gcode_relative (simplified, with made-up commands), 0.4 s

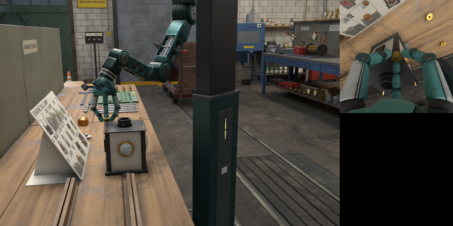R 25 538 188, -1 0 -100, -10 -100 0, 26, tips 0 -21 152, 19 11 152, -19 11 152. Base. Camera -1067 1308 517, 67 -70 -23, -72 -69 -1

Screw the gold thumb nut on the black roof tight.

G91 G1 X-0.5 Y-0.4 Z-1.2 A-0.5 B-0.3 C-25.7 S5.4
M100 (thumb) 0.0 7.4 -3.9
M100 (index) -9.1 -5.2 -4.7
M100 (middle) 9.1 -5.8 -4.8
